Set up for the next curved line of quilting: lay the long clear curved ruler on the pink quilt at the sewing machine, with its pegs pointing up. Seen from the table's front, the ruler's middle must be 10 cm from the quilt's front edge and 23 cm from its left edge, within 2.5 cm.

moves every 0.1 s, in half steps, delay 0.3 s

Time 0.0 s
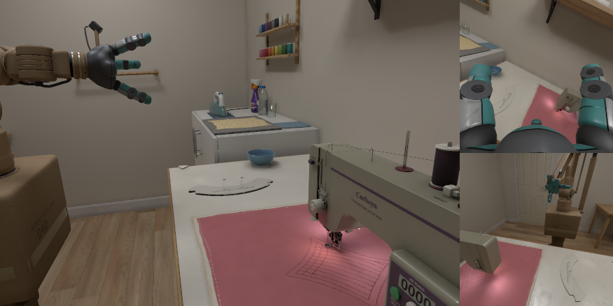C515 R445498447589507546545513411133t500420620i570540620m430540620e326427447

hold
R509510506498496502500t500504500i497498500m503498500
R524528520495492507500t500507500i494496500m506496500
R541550533490488512500t500510500i491495500m509495500
R549564543487484517500t500511499i491495499m509495499
R554574547485482519500t500511499i491495499m509495499
R554578547483480520500t500511499i491495499m509495499
R552578545483482520500t500511500i491495500m509495500
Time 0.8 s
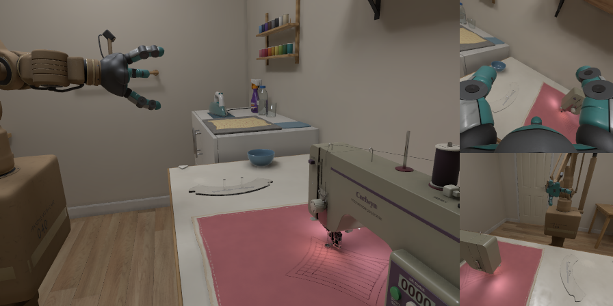C515 R451505452585514551549511414123t500428620i562536620m438536620e335426444

R550580545481484520500t500511500i490494500m510494500
R548582546481484520500t500512500i490494500m510494500
R547582544480484520500t500512500i490494500m510494500
R545584540480486520500t500512500i490494500m510494500
R541586541480488520500t500512500i490494500m510494500
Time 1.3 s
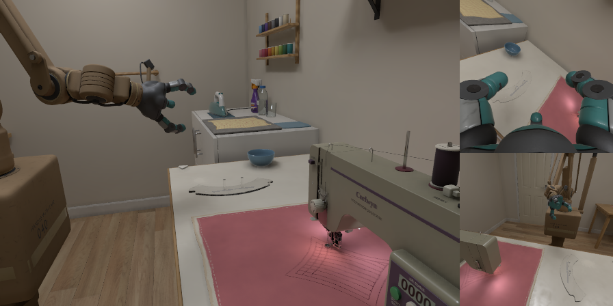C515 R466527465572536559561508421092t500445619i549528620m451528620e361431440

R541588541479488518500t500512500i490494500m510494500
R538588539477488517500t500512500i489494500m511494500
R536590538477490517500t500508500i489494500m511494500
R532590537477492517500i495497500m505497500
R527580531478494514500t500503500i495497500m505497500
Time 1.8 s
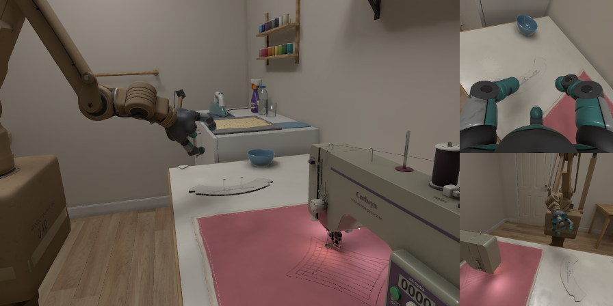C515 R477550476556558558569505428059t500462619i536521620m464521620e383442444

R521566524482496510500t500503499i496498498m504498498
R514546518487496507500t500507497i490494495m510494495
R508526511491498504500t500501500i498499499m502499499
R503510504t500503499i495497498m505497498
Rt500497501i503502502m497502502
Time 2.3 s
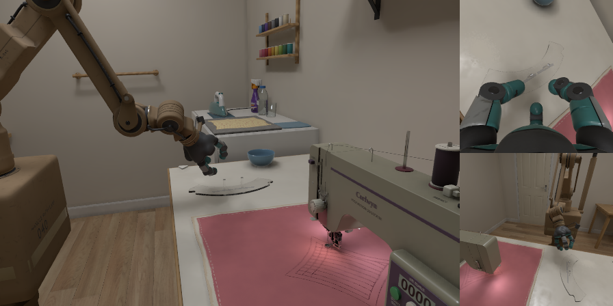C515 R485572484545574549573501432040t500470619i527515619m473515619e398454451

Rt500498501
hold
hold
hold
R506510509t500501500i499500500m501500500
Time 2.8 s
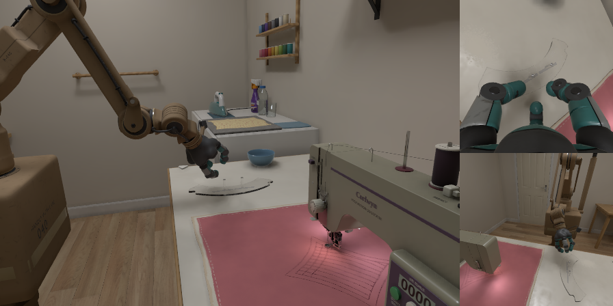C515 R485574485544576547573500432037t500471619i525514619m475514619e400457452

R513522516t500504500i497498500m503498500
R518532521
R516534521500498502500t500504500i497498500m503498500
R516536521t500501499i499499499m501499499
R516538517t500503499i495497498m505497498
R511534512t500501500i498499500m502499500
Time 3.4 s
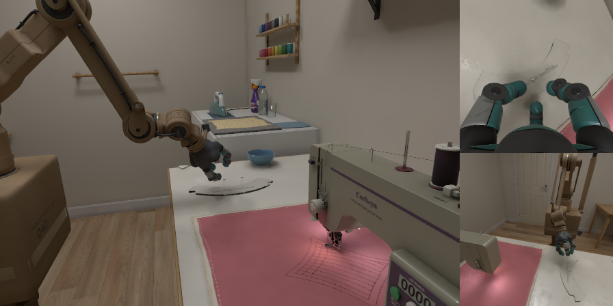C515 R488578488544576547573500432034t500473619i524514619m476514619e403461454

R506530509t500501500i499499500m501499500
R503524506t500503499i497498498m503498498
R500516502t500499501i501501501m499501501
R500508500t500501499i498499499m502499499
Rt500503498i496498498m504498498
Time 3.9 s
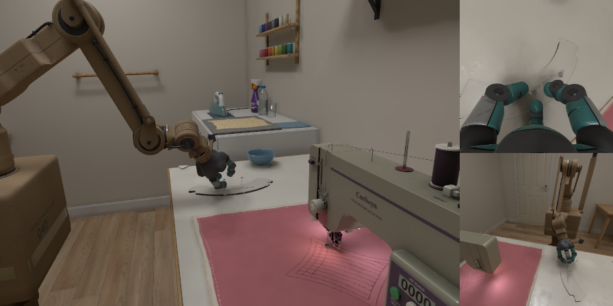C515 R491587492543577548574500433028t500475619i521512619m479512619e409469457

Rt500499501i501501501m499501501
Rt500501500i499499500m501499500
Rt500503499i497498498m503498498
Rt500499501i502501502m498501502
Rt500501501i500500502m500500502
R500500500t500502502i499499504m501499504
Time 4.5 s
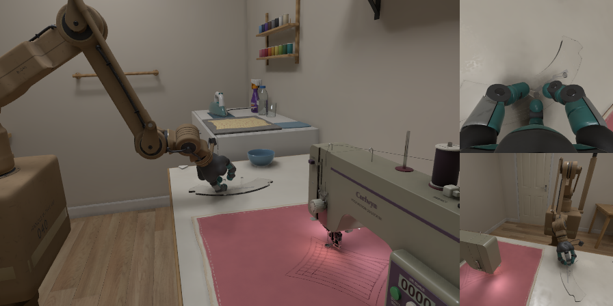C515 R491590492543577548574500433023t500478618i519511618m481511618e410471457

R500502500i496498504m504498504
R500504500t500505500i494497502m506497502
Rt500506500i494496500m506496500
R500502500t500506500i494496498m506496498
R500502500t500506500
Rt500502500m499500500
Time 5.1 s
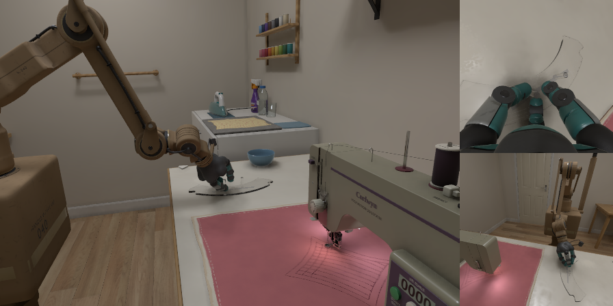C515 R491590492543577548574500433018t500481620i517510623m483510623e410472457

Rt500502499i501500500m501500500
Rt500505497i496498498m504497498
Rt500507495i493496496m509495495
Rt500508495i491495495m510494494
R498496500
R498486500
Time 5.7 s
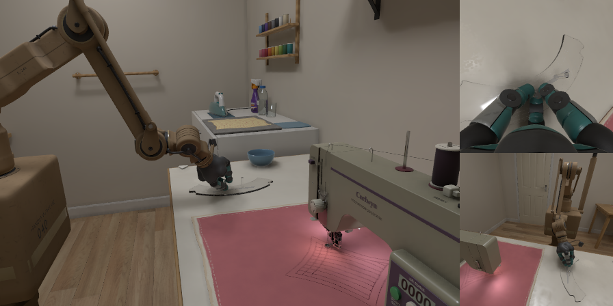C515 R491591492543577548574500433010t500486620i513508622m486508622e410472457

R500472498
R501460494
R500452488
R499450484
R499462486
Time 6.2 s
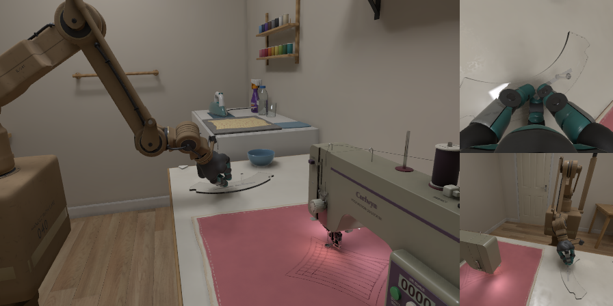C515 R492587492543577548574500433007t500486620i512507621m488507621e409470457

R500480492
hold
hold
R498500500
R498500500500500498500
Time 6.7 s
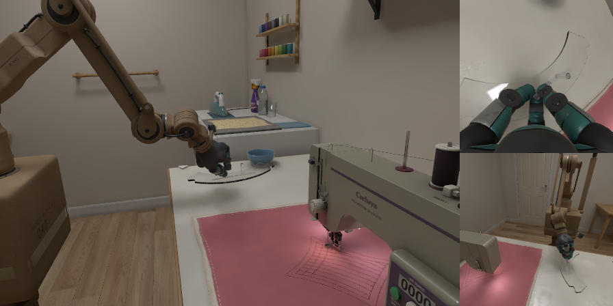C515 R492578489543577548574500433007t500486620i512507621m488507621e404462454

R498498498500502498500
R494496491500510500500
R488494482500518502500
R484490472502528502500t500508495i494496496m507495496
R483490463500534502500
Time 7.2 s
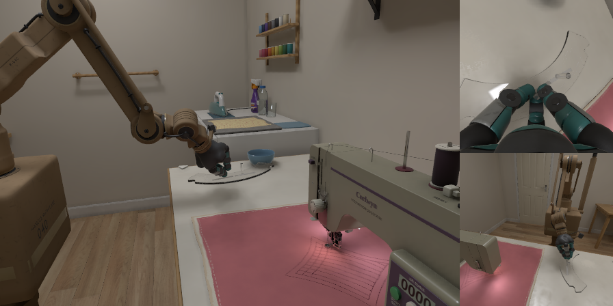C515 R491578489544577547573500432007t500486620i512507621m488507621e404462455

R485492456500538502500
R488492449500538502500
R491492445500538502500
R493492442500540502500
R496494440500540502500
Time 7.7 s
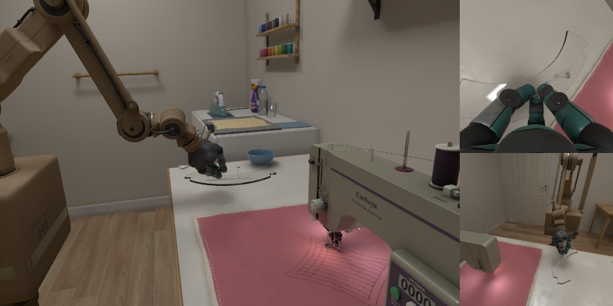C515 R488577480554577534551502414007t500486620i512507621m488507621e401458454

R500496437498538502500i494495496m505496497
R501496433498538502500
R501496431500538502500
R505498430500540502500
R506500427498540502500i494495496m506495496
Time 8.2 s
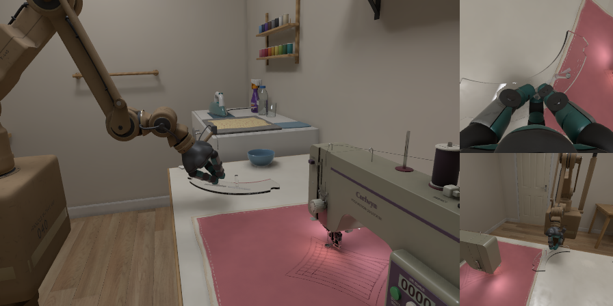C515 R487576464560579514518503402007t500486620i512507621m488507621e398455451

R509500429498538502500
R510500429500538502500i494495496m506495496
R512504428500540502500i494495496m506495496
R513506430498540502500i494495496m506495496
R513504432498540502500i494495496m506495496
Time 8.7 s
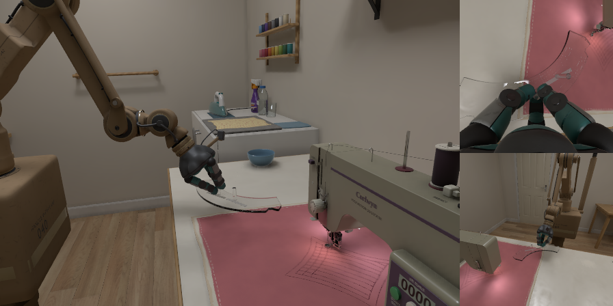C515 R488575445560580493483504402007t500486620i512507621m488507621e398454447

R514506434501540504500i494495496m506495496
R514508436500538502500i495495496m506495496
R516510436498536502500i495495496m506495496
R519516429498528502500t500508494i495495496m506495496
R523522422498520502500i495495496m506495496
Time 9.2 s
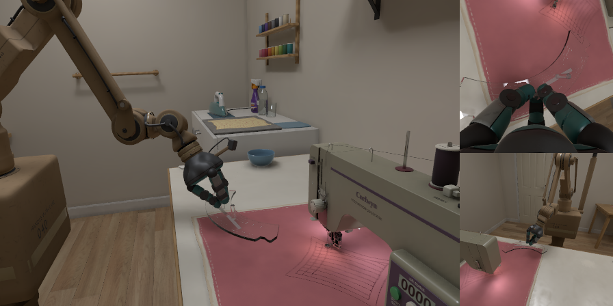C515 R492577426551582473449504414007t500486620i512507621m488507621e401457443

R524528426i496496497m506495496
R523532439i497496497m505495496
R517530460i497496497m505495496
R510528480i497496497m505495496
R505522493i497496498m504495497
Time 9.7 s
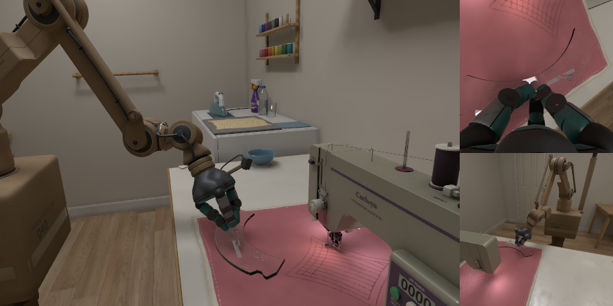C515 R497583408544582464434502425006t500485620i511506620m488507621e406465436

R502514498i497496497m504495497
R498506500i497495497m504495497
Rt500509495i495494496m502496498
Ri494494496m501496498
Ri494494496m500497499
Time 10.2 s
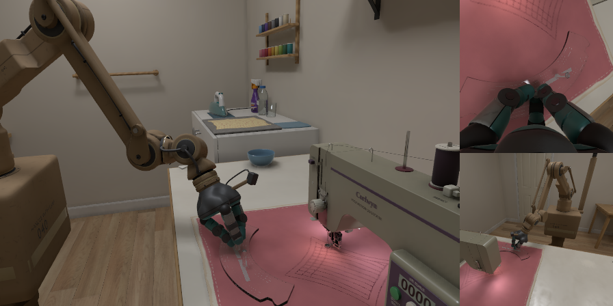C515 R500589403544582464434502425006t500485619i512507621m490506620e410471433

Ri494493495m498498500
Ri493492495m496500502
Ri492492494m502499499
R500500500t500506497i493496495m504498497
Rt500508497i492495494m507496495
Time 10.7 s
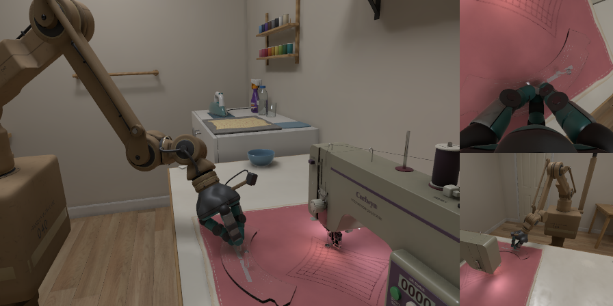C515 R499590403544582464434502425001t500489618i512507621m493504618e410471433

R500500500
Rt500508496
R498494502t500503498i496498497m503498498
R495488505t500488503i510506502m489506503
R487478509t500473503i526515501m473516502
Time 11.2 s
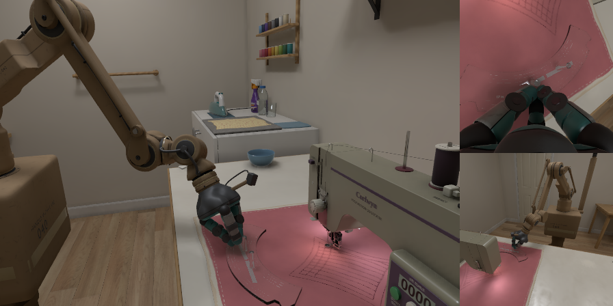C515 R499590403544582464434502425000t500491619i509505620m492505619e410472433

R482466514t500466501i529517500m470517500
R477450519
R472434522t500484497
R468420525t500493498
R467410527
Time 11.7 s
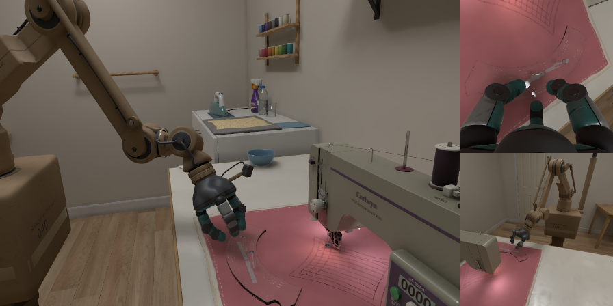C515 R497584406544582464434502425046t500465622i529517621m472516621e408467434

R472414522
R479426516
R488452511
R495480505
R500496500
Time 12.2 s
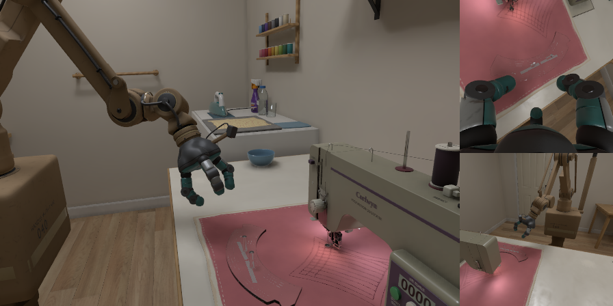C515 R489563412544582464434502425069t500455619i539523620m461522620e394450438

hold
hold
hold
hold
hold
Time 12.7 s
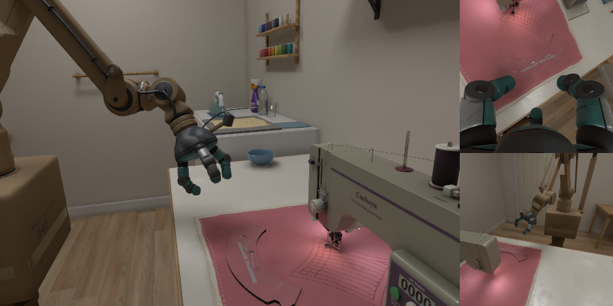C515 R488558413544582464434502425070t500454619i539523620m461523620e389446439

hold
hold
hold
hold
hold
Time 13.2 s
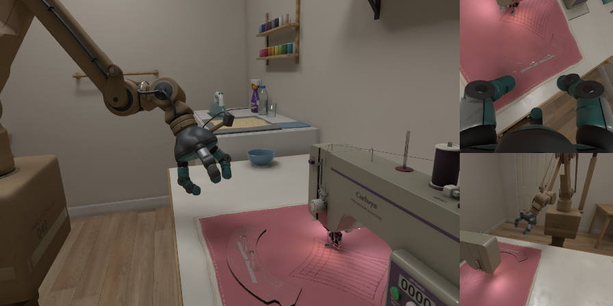C515 R488558413544582464434502425070t500454619i539523620m461523620e389446439

done
